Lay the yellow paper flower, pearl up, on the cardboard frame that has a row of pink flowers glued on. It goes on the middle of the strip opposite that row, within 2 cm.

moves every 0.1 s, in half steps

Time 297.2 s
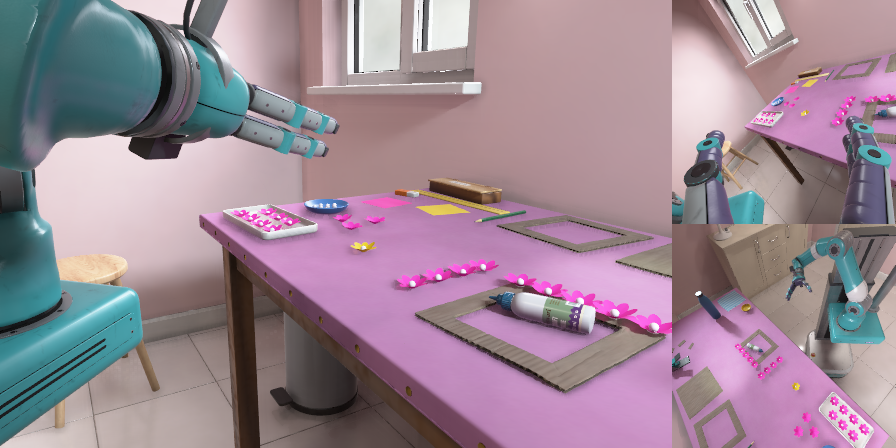C514 R484501352526510596586542472106t500437622i510562623m490562623e437457340

Rt500501500i500499500m500499500
R502506512497500499500t500509500i500491500m500491500
R506514528496500500500t500512500i500488500m500488500
R510524550489502500500t500511499i500489499m500489499
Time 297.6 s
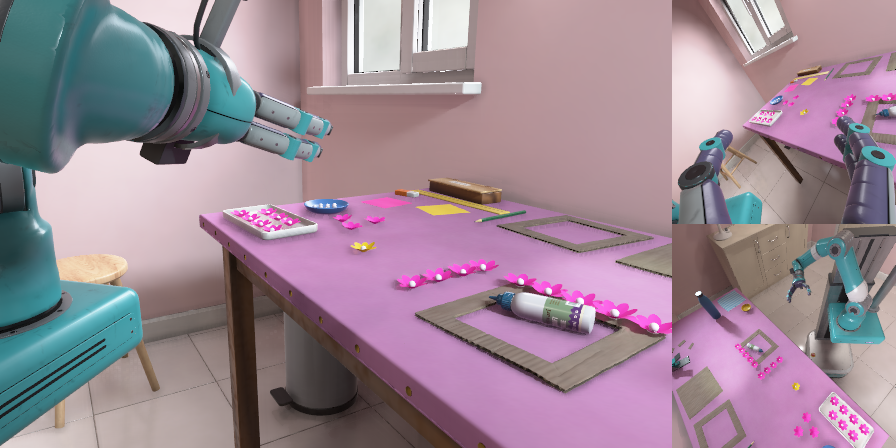C514 R485503355526512596587541471092t500446623i510552624m490552624e437456341

R512532566484502498500t500508499i500490499m500490499
R515538580480502497500t500507500i500489500m500489500
R519542589475502497500t500506500i500488500m500488500
R519544595471502496500t500506500i500488500m500488500
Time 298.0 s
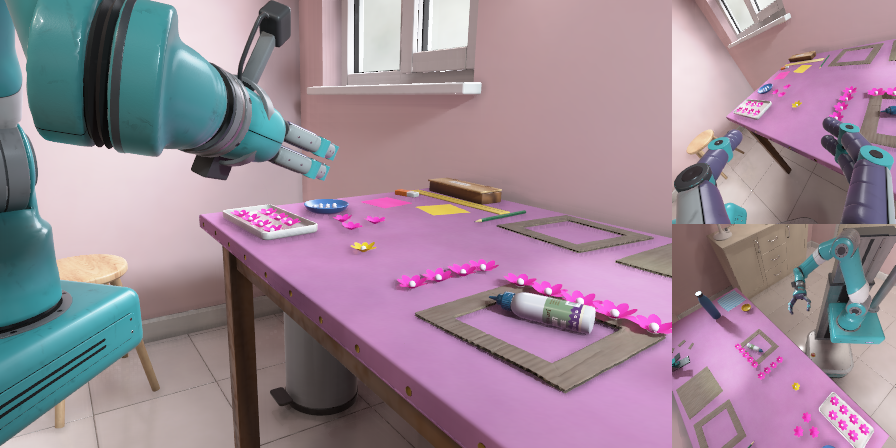C514 R488511373528525593587534465071t500454622i510540623m490540623e437452350

R518544598468504495500t500507500i500488500m500488500
R518544598468504495500t500507500i500495500m500495500
R518544598466504496500t500508500i500495500m500495500
R519542600466504494500t500509500i500497500m500497500
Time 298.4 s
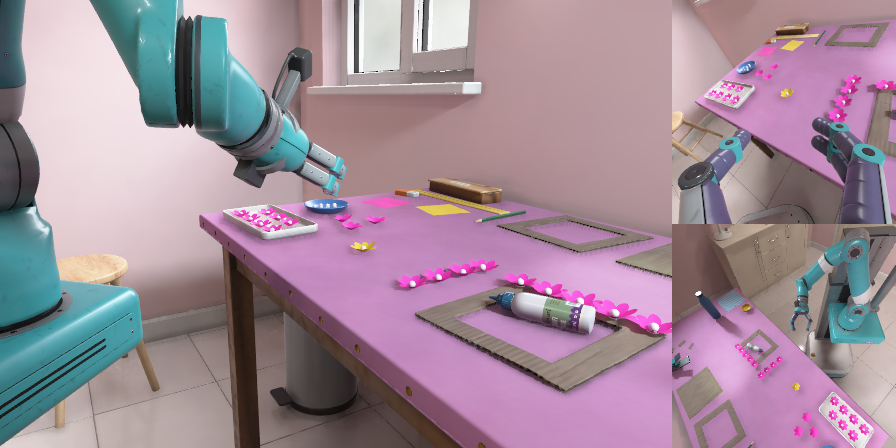C514 R492521393531545584587522456055t500463622i510532623m490532623e435448363

R519542600466504494500t500501500i500499500m500499500
R518544598466504494500t500506499i500492499m500492499
R520546597466504494500t500504500i500499500m500499500
R518548598466504494500t500507499i500495499m500495499
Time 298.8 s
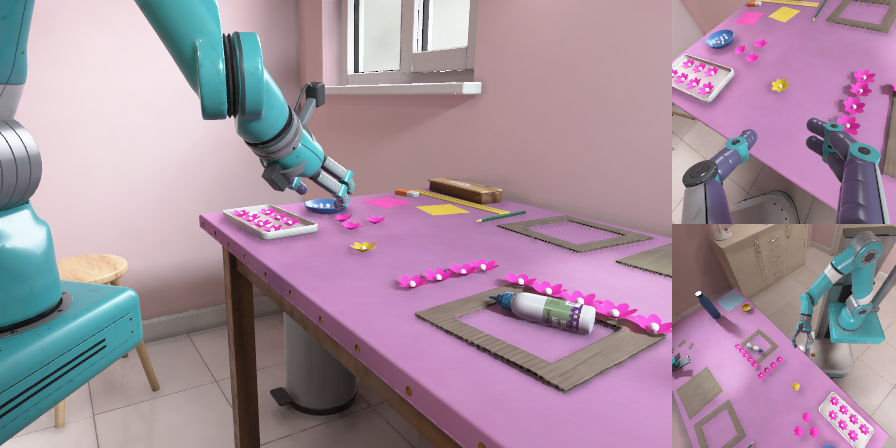C514 R496531413535562570587507451044t500469622i510527623m490527623e434446374

R520550597468504495500t500502500i500502500m500502500
R519552594472504494500
R518554592474502495500
R514552580477502496500
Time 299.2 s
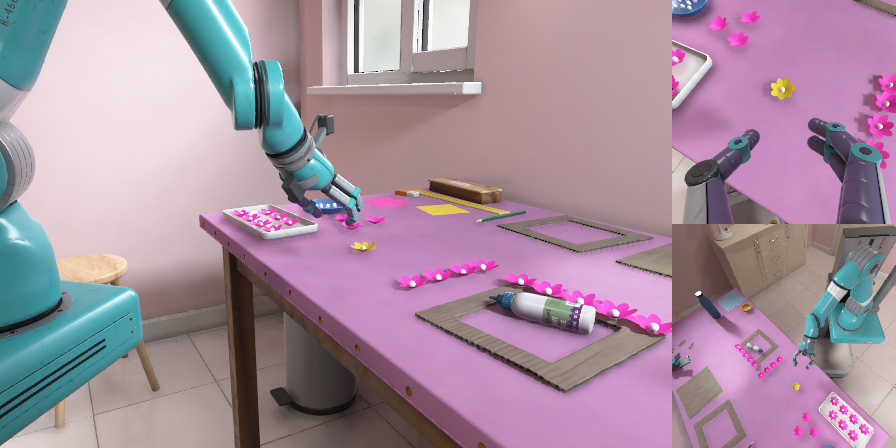C514 R500543432538574555586494449044t500470622i510529623m490529623e439448385

R512548566481502496500
R510540548488500496500
R507530534493500498500
R503518518
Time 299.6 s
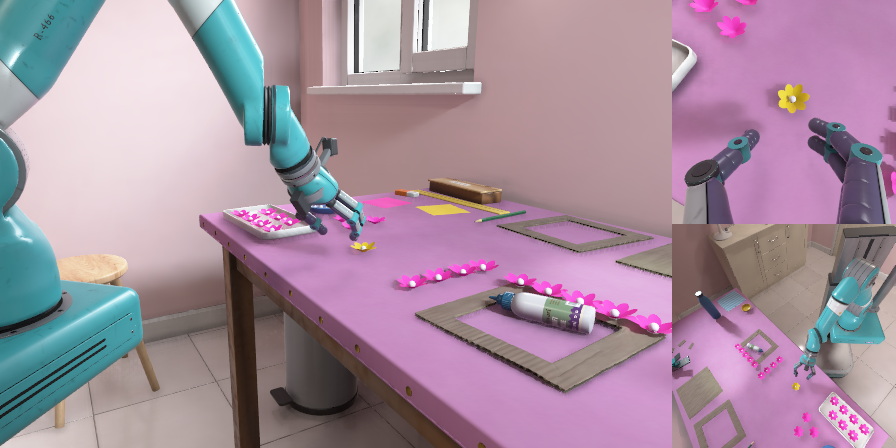C514 R502551441540578548585488449044t500470622i510529623m490529623e444453395

R503506507499500498500
hold
hold
R503500501i500499500m500499500
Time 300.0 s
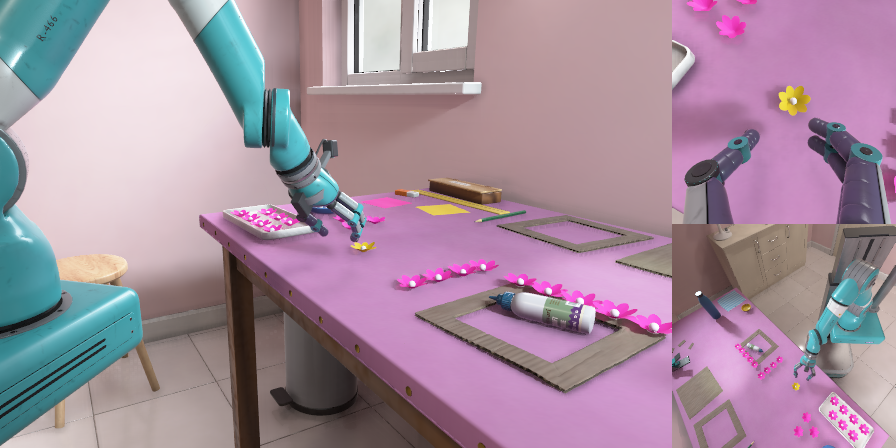C514 R502551442540578548585488449044t500470622i510529623m490529623e445454395

R512502510t500502500
R525506520t500507499i500495500m500495500
R535516530t500502500i500498500m500498500
R540524532t500507499i500494499m500494499
